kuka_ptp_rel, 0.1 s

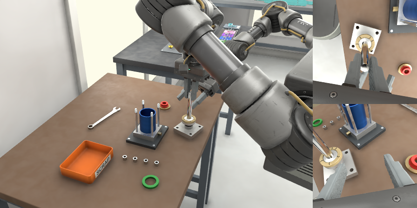R joints 97 41 -120 118 -4 -4 -97, 507 -51 74, 23 83 -50, 96 -26 0, 66. L joints 124 3 -109 106 -64 28 104, 450 19 153, 0 0 -100, 100 0 0, 15. Torso joints 637. Base. Camera -3 776 658, 53 -67 -53, -78 -62 0

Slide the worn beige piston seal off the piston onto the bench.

R: PTP_REL {A1 -0.88, A2 -1.03, A3 -0.16, A4 3.02, A5 0.59, A6 -4.26, A7 -0.18}
L: PTP_REL {A1 -0.21, A2 -0.02, A3 -0.12, A4 0.03, A5 0.09, A6 -0.23, A7 0.01}
L: GRIP(0.0)
SET_torso({t1 1.8})
